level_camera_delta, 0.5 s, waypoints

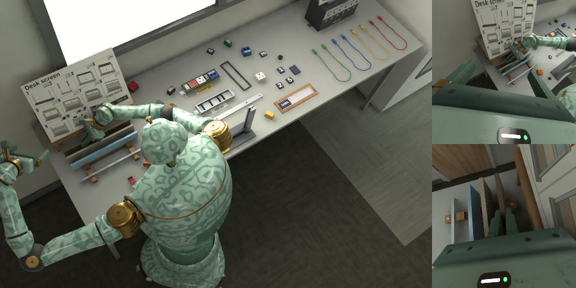R -485 1826 935, -59 71 -39, -55 0 84, 9. L -576 1470 712, 12 61 78, 99 0 -15, 110. Base. Camera 2642, 7 88 46, 100 -8 0

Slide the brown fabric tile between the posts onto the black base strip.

R506468502500498500491 B500500500
